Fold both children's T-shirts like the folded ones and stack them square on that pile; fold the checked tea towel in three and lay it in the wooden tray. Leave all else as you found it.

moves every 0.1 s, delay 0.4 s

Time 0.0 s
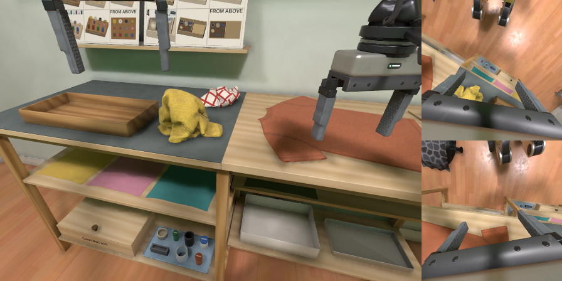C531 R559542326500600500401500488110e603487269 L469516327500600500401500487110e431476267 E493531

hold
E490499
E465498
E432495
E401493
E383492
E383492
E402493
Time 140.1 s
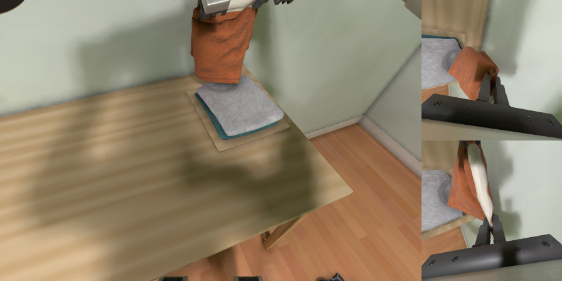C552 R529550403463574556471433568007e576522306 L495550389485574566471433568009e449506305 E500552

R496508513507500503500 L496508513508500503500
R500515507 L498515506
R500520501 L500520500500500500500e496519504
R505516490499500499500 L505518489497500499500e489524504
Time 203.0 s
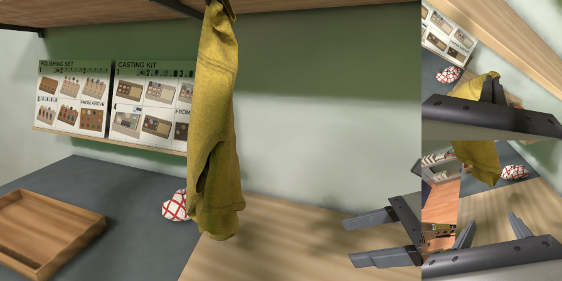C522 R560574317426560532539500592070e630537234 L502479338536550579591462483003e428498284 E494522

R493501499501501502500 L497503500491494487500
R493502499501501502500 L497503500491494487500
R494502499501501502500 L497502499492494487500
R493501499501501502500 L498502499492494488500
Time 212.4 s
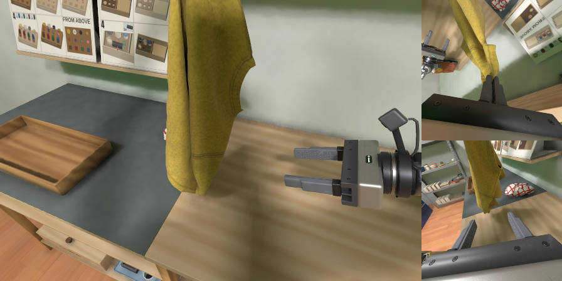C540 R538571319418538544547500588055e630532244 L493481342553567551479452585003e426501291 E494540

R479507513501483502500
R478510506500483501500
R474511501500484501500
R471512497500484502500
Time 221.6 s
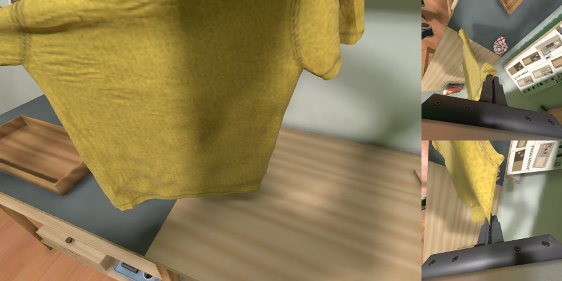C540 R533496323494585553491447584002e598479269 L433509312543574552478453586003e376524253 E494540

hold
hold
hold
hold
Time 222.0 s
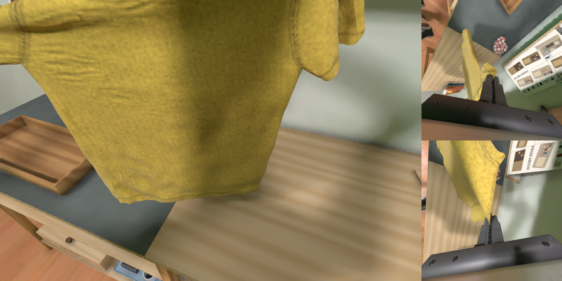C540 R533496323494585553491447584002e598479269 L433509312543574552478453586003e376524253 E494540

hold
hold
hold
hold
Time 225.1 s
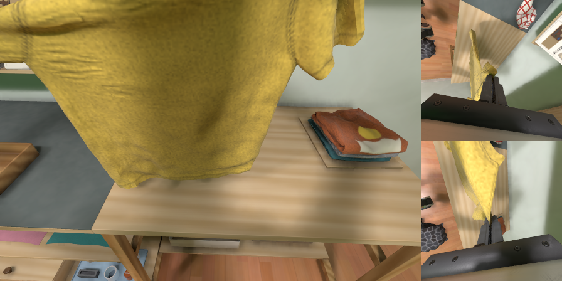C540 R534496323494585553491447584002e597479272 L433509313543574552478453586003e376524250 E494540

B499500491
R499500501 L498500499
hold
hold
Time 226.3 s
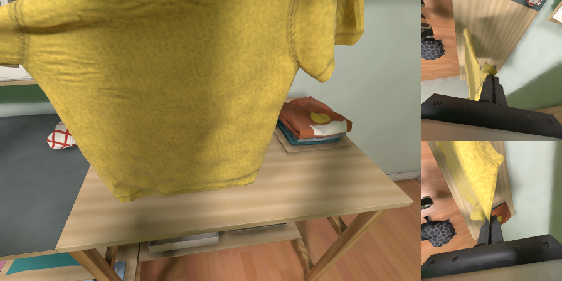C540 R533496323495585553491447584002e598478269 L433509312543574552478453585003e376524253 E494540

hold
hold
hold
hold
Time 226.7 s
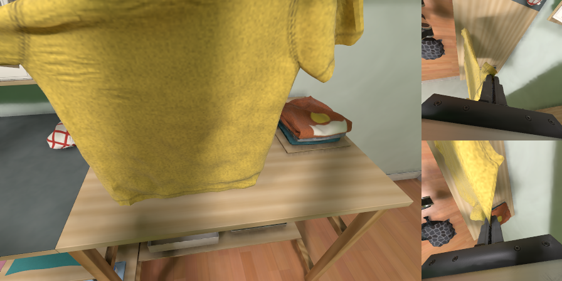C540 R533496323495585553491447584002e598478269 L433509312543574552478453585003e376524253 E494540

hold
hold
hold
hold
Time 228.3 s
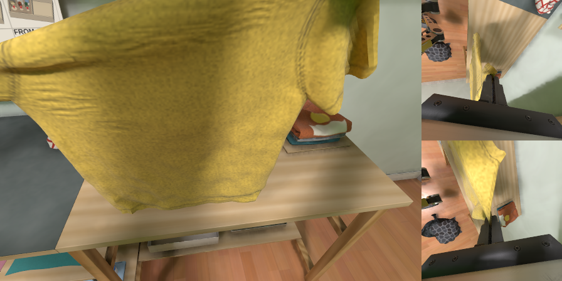C540 R535505311494588548490452587002e602481267 L434517300541579546478459589003e374526245 E494540

R501546502496500500500e505514509 L501545503494500503500
R501543506496500500500e503513510 L501543506495500502500
R500540510496500500500 L500541509495500502500
R499538517496500500500 L498538514496500502500
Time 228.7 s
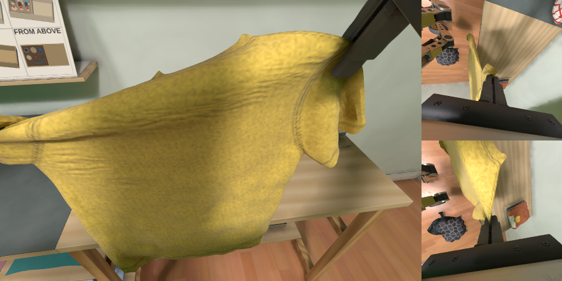C540 R536523306495591542490458590002e608488269 L435536295539583539479467592003e371529232 E494540

R498536524497500499500 L498536521497500502500
R498534529498500499500 L498534525497500502500
R497533531498500500500 L497532526497500502500
R497532532498500500500e490508517 L497531525497500502500
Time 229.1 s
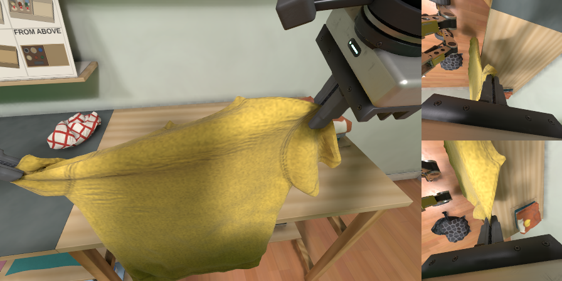C540 R536540309495593537489463592002e609494274 L436552297537587533480473594003e371531229 E494540

R498532531498500500500 L498531523497500502500
R497531530498500500500 L498530522497499502500
R497532530498500500500 L498530522498499502500
R498532531498500500500 L498529522498500502500
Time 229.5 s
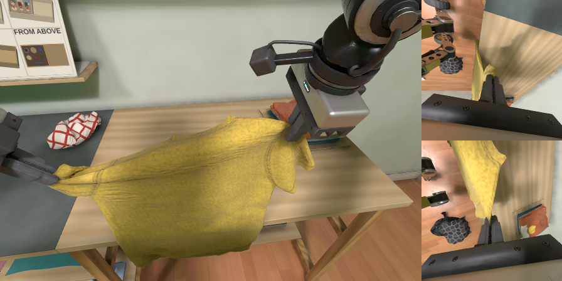C540 R535557322496595532489468594002e606499282 L434569308535590527481478596003e372536237 E494540

R498531531498500500500 L498527522498500502500
R497529532498500500500 L497525523497500502500
R497528533498500500500 L497523524e510508520
R497527534498500500500 L497521526498500502500
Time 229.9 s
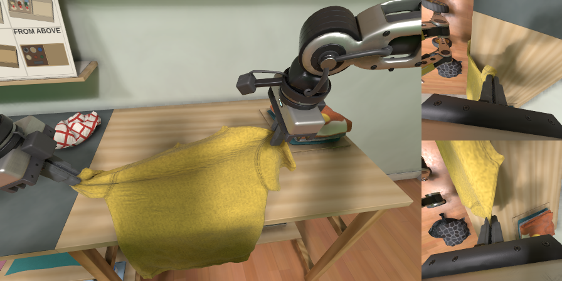C540 R534571335497596529489471595002e601503290 L434582318532592524481481596003e374542246 E494540

R497526535498500500500 L497519528498499502500
R496525536498500500500 L498518529497499503500
R496523535498500500500 L497516529
R497518530e477513513 L497512526498500502500
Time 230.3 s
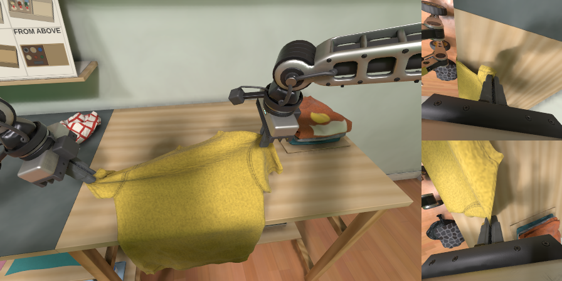C540 R533583347497597525489475596002e595510298 L433592327531593521482484597003e378547254 E494540

R498513522499500500500 L498509520
R499506512 L499504510
R500502504
hold
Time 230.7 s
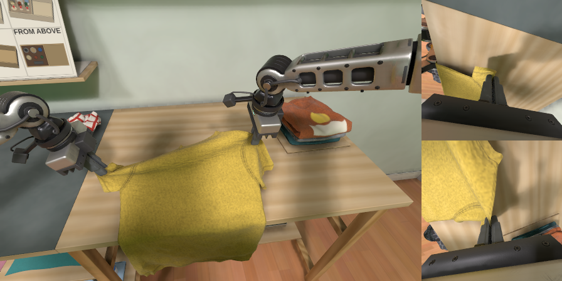C540 R531595363497598521489479597002e585518305 L431601340528595517482488598003e385551265 E494540

L500500500
hold
hold
E501501
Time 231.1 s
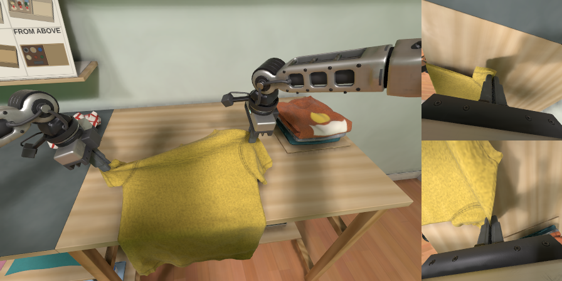C540 R530597368497598521489479597002e580521307 L431602344527595516482488598003e388552269 E494540

E509512
E520527
E527536
E521528
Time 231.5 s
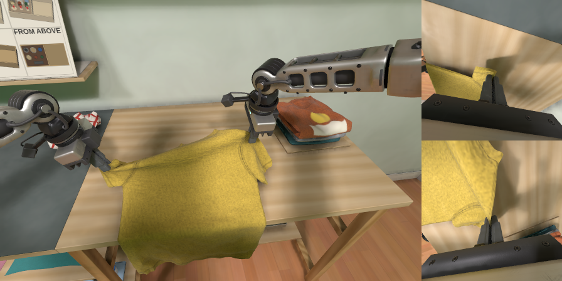C540 R530598368497598521489479597002e580521307 L431602345527595516482488598003e388552269 E494540

hold
hold
hold
hold
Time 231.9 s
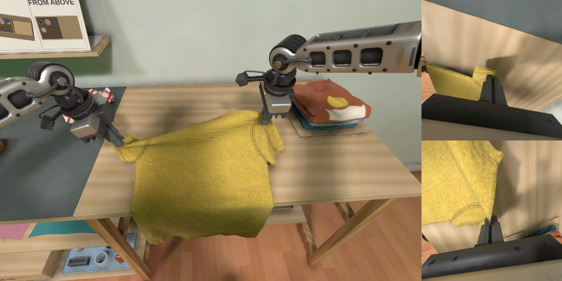C546 R541595366499598521496479598002e586519302 L440600351528595514489488599003e392550279 E498546

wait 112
B502500500
B509500500
B522500500
B537500501
B549500501
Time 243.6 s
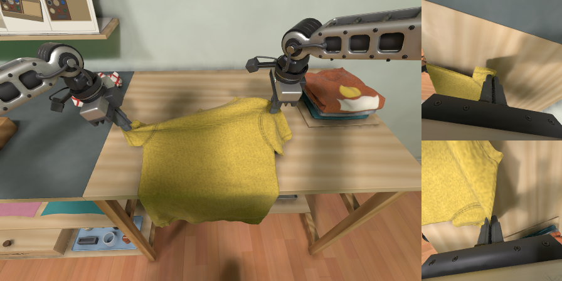C548 R545595365499598521499479598002e588518300 L444599353528595513492488599003e393549282 E500548

B556500501
B560500501
B561500501
B558500500
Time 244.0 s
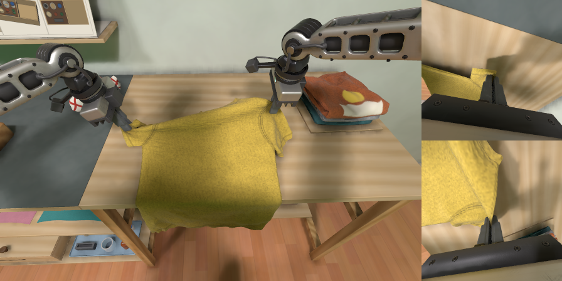C548 R545594366499598521499479598002e588518301 L444599353528595514492488599003e393549283 E500548

B552500500
B542500501
B530500501
B516500500
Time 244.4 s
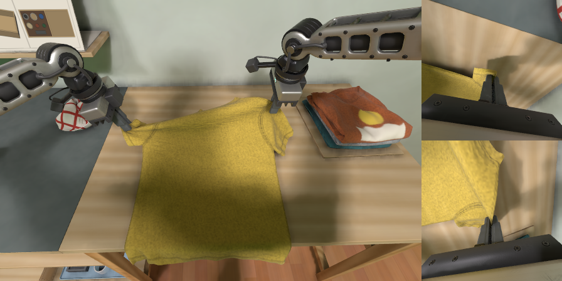C548 R545595365499598521499479598002e588518300 L444599353528595513492488599003e393549282 E500548

hold
hold
hold
hold
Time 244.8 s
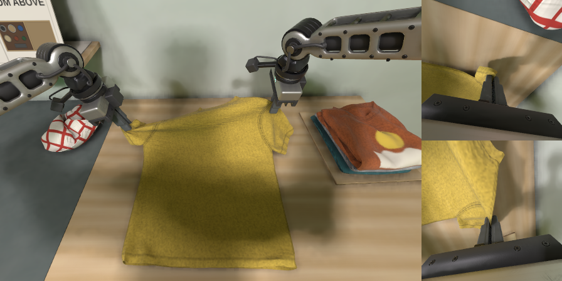C548 R545595365499598521499479598002e588518300 L444599353528595513492489599003e393549282 E500548

hold
hold
hold
hold
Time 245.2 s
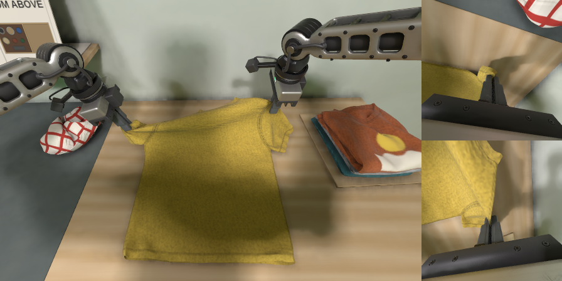C548 R545595365499598521499479598002e588518300 L444599353528595514492488599003e393549283 E500548

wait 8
R500504504499500500500 L500502504499498500500
R500508508498500500500 L500505509497496501500
R500514511497501500500 L500509513495494501500
R501517512496501500500 L500512514495493501500
R501519511496500500500 L499514511497494501500
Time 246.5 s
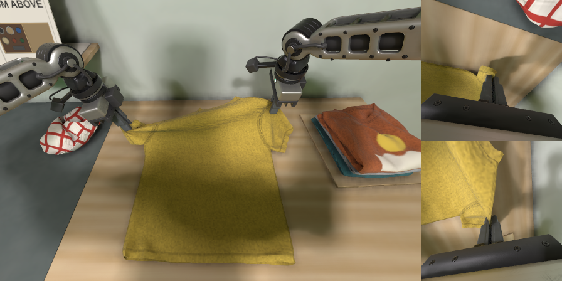C548 R545595365499598521499479598002e588518300 L444599353528595513492488599003e393549282 E500548

R501520509497500500500 L499515508
R500521507498500500500 L499517506
R501522506498500499500 L498518505500500500500
R501519504498500499500 L499517503
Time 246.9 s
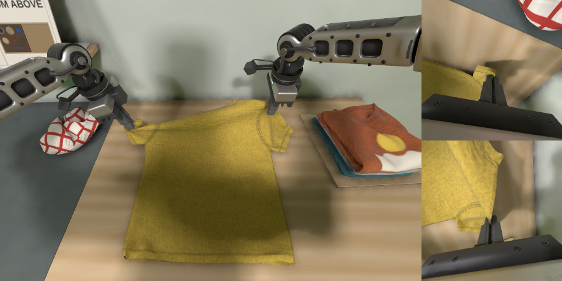C548 R545600370499599516500484599002e583523303 L444603358526596510484494599003e398550287 E500548

R500514502498500500500 L500513502
R500508501 L499507500
hold
hold
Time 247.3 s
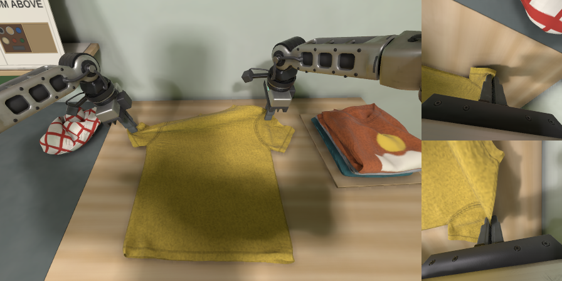C548 R545609373500599512499488599002e576531305 L443610361526596510482495598003e402553289 E500548

L500500500
hold
hold
hold
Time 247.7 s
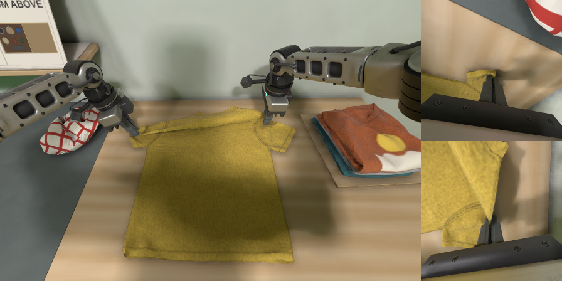C548 R545613373500599510499490599002e573534306 L443613361526596510482495598003e402554289 E500548

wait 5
R500500500500500500527 L500501500500500500527
hold
hold
hold
hold
R500500500
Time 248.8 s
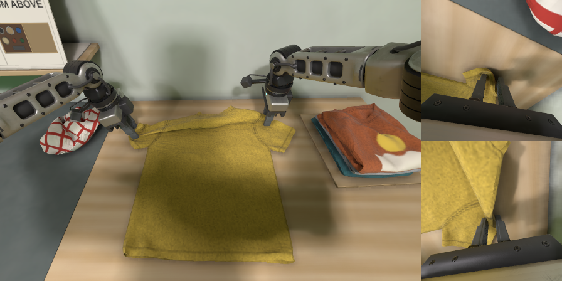C548 R545613373500599511499489599029e574534306 L443614361526596510482495598030e402554289 E500548

L500499500
hold
hold
hold
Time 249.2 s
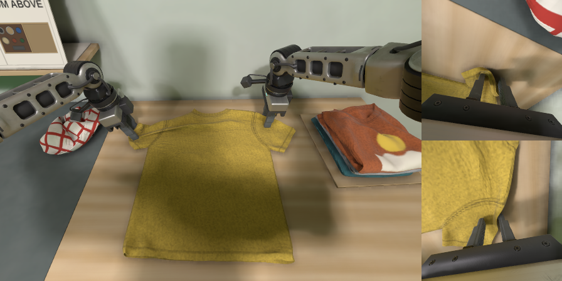C548 R545613373500599511499489599029e574534306 L443614361526596510482495598030e403554289 E500548

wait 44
R500497509504500500504 L497499510500500500503
R500493518508500500500 L494497520500501501500
R499485520511501500500 L493489524501505505500
R498477515512502501500 L494482521503509509500
R496474504507508502500 L498479513504511509500
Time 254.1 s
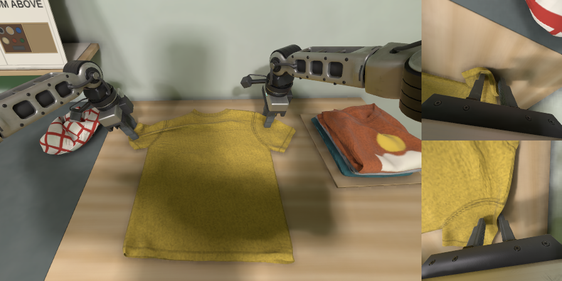C548 R545613373500599511499489599029e574534306 L443613361526596510482495598030e402554289 E500548

R493476492500513504500 L501481505503512506500
R489477482497516505500 L502483500503512504500
R485476475497517505500 L504482498503512504500
R482477468496517505500e511474493 L504483497503512504500
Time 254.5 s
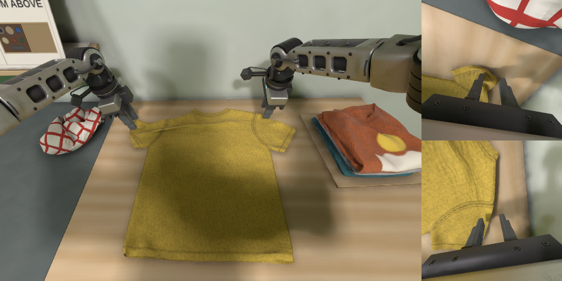C548 R545607381500597525501475597033e575530305 L440609370520597510489492599033e410550295 E500548

R478478464496516505500 L505478498504513505500
R477480460497516506500 L504473499504514507500
R476482458497516506500 L504469499504515510500
R476485458496517506500 L503465499503515513500
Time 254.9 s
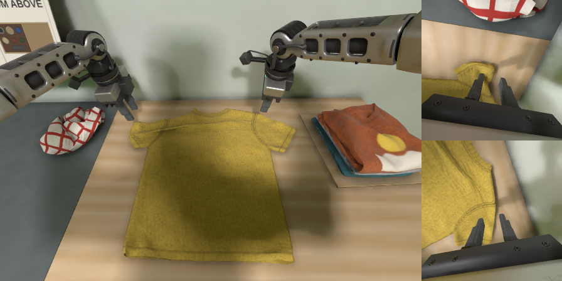C548 R540597374499597524524477594033e580522304 L441603370515598511507488599033e410547296 E500548

R475488458496517505500 L503462500504516516500
R476491460496517505500 L502459501504517519500
R511501511502494499500 L502497498500498501500
hold
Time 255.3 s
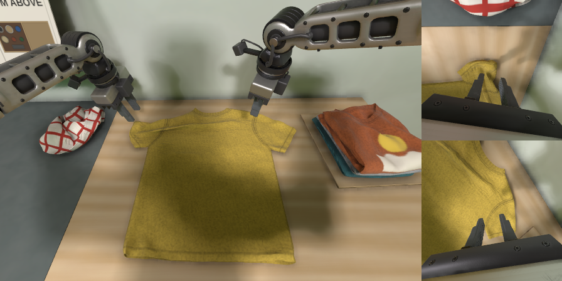C548 R531588357497598520547484587033e584512300 L444601367521597513522482596033e406547292 E500548

hold
R499503501 L499500501
hold
R498500496499502500500 L503501499
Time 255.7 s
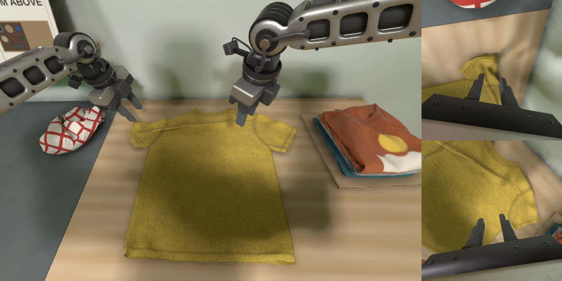C548 R524585349495598518558488581033e584509300 L445599368532593519525473593033e402549290 E500548

R491500488498505501500 L510503497
R481499477497509502500 L517503496
R473499468496514502500 L522504495
R469500463496515502500 L524504498500503501500
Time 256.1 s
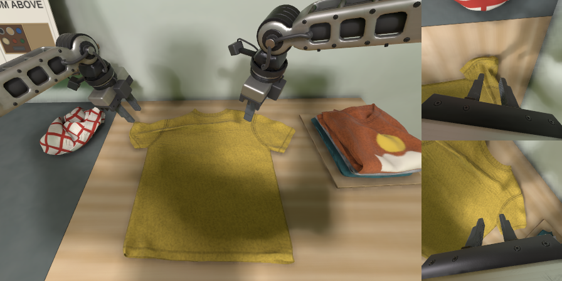C548 R527586352495598519554487583033e584511300 L444600367524596515526479594033e403548292 E500548

R467501462496515502500e479489503 L520502502501508504500
R467501463496514501500 L515500506503511508500
R466502464497513500500 L512499507504513509500
R466504465497513501500 L510499507504515509500
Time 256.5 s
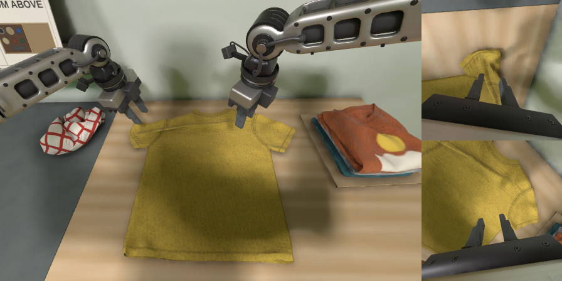C548 R520586343495599515565491576033e581509301 L451601365522596515526480594033e405549293 E500548

R467505466497513501500 L509500507504515509500
R468506467497513501500 L508500506504515509500
R469506469497513501500 L506499505504515509500
R470506470497512500500 L504500505504515509500
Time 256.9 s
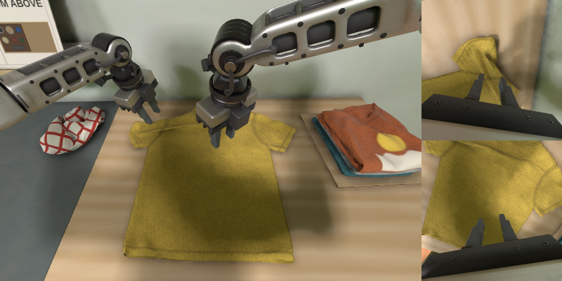C548 R505587327497599511579496561033e571505302 L458601367515598515542480589033e412548297 E500548

R472506472498511500500 L503500504503516507500
R473507474498510500500 L503500503502517505500
R473507475498509500500 L502500503501517505500
R474508476498509500500 L503501503501517506500
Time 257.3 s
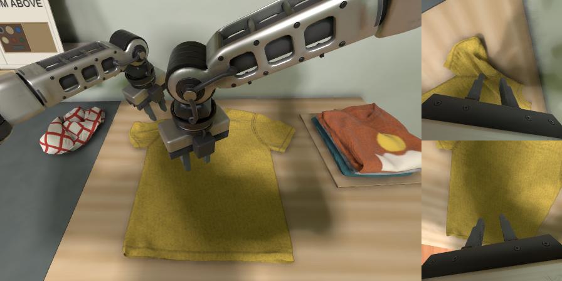C548 R491589313497600507589499545033e558504304 L461601370506598518563482575033e417546300 E500548

R475508476499509500500 L503501503501517506500
R475508477499509500500 L502501503501517505500
R476509478498509500500 L501502503502517505500
R477510480498509500500 L501502503502517505500
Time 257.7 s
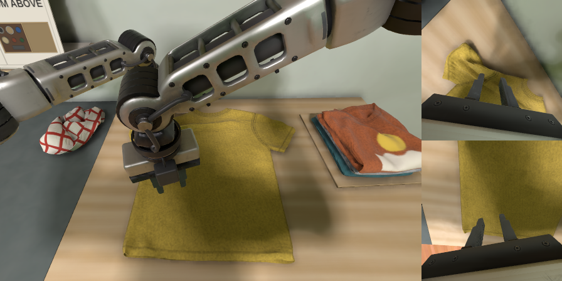C548 R479592301499600504595500531033e545505303 L463602371501598521581487557033e420545301 E500548

R478510481498509500500e477514495 L501502503501517506500
R480509483499508500500e483520498 L500502502501515505500
R485508488499506500500e489522500 L500502502501512504500
R490506492499504500500e495518501 L499501501501508502500
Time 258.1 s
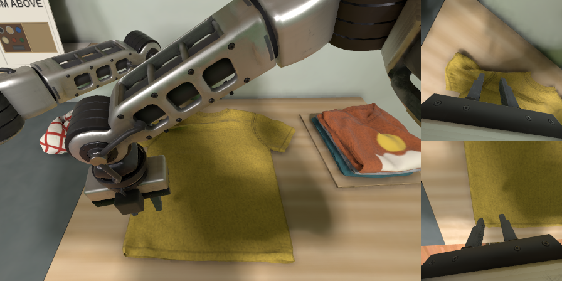C548 R469596291500600502598500518033e533508301 L463602373499597522594493534033e422544302 E500548

L500500501500504501500
R499500499
hold
hold
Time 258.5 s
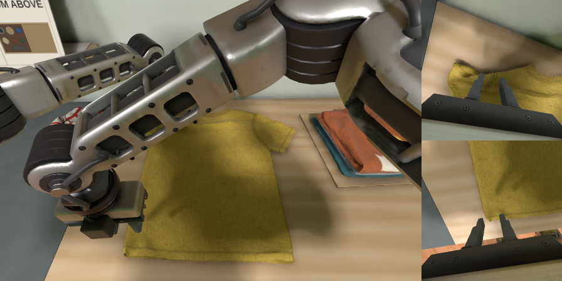C548 R461600285500600500600500507033e525516300 L464603373497597524599500514033e422544302 E500548

R499509499e502510502 L503507500
R499518498e502521503 L506514500499500499500
R499522498e502528503 L507517500498500498500
R499522498e501527502 L506516501498499498500
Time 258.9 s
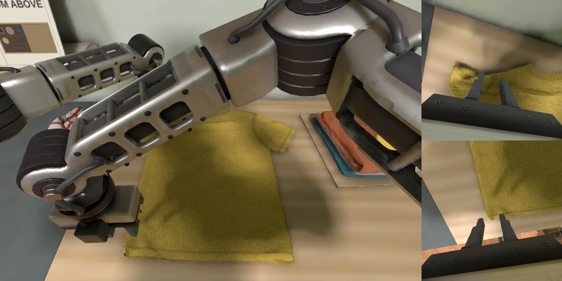C548 R459601283501600500600499504033e524518300 L463603374497597524600501508033e423544303 E500548

R499522497501501501500 L507516501498499498500
R500520497e503526500 L506515501
R500511498 L504508501
R500505499
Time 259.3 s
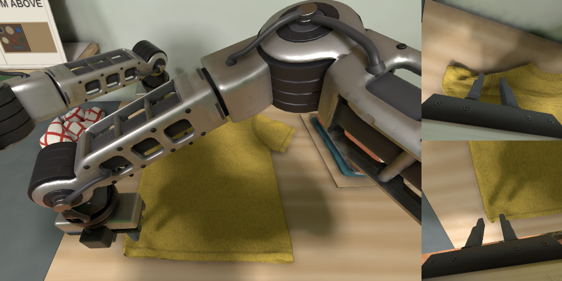C548 R459607283500600500600500504033e524526301 L465608374498597523600500509033e425546303 E500548

hold
hold
hold
hold
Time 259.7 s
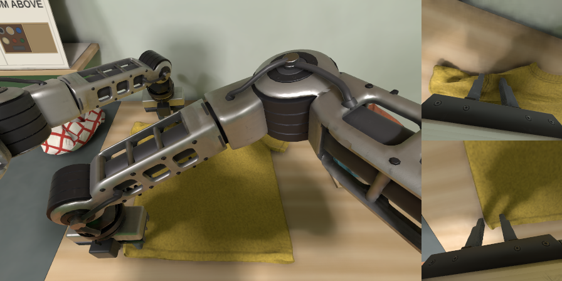C548 R459615281500600500600500503033e525536301 L468614374500598521600498509033e429548303 E500548

hold
R500501500
R500503500
R500503500
R500503500
R500503500
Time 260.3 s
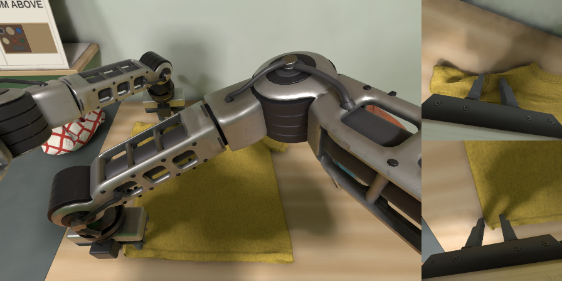C548 R459615281500600500600500504033e524536300 L468614374500598521600498509033e429549303 E500548

R500503500
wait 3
R500503500500500500495
hold
hold
R499503500500500501495
hold
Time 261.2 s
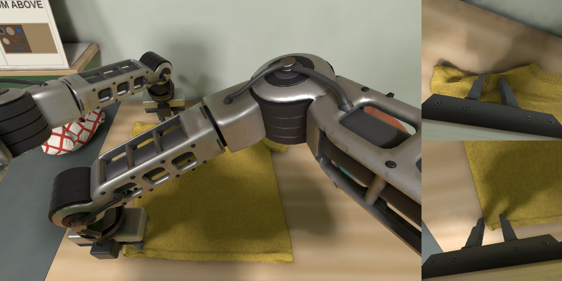C548 R459616282500600500600500504033e524536300 L468614374499598521600498509033e429549303 E500548

R500503500499500501495
hold
R500503500500500500495
hold
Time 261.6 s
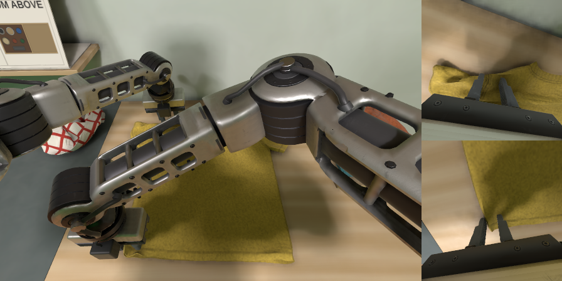C548 R459616282500600501600500503024e524536300 L468614374499598521600498509033e429549303 E500548

R499503500500500501495
hold
R499503500500500501497
hold
